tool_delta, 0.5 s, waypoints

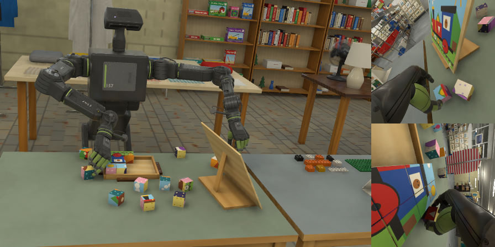R -289 716 1398, -50 80 -32, 53 0 -85, 23, tips 15 20 125, 15 72 126, 6 43 74, -9 40 66, -21 39 59. L 286 670 1614, -1 100 0, -41 -1 91, 33, tips 15 -13 124, 15 -80 126, 7 -43 74, -10 -40 66, -22 -39 59. Base. Camera 742, 4 33 94, 99 -11 0

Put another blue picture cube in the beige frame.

R478500499501553500485t500503499i500495499m500500497r500501496l500500497 L500500500500500500501t500500500i500499500m500500500r500500499l500500499 B500500500
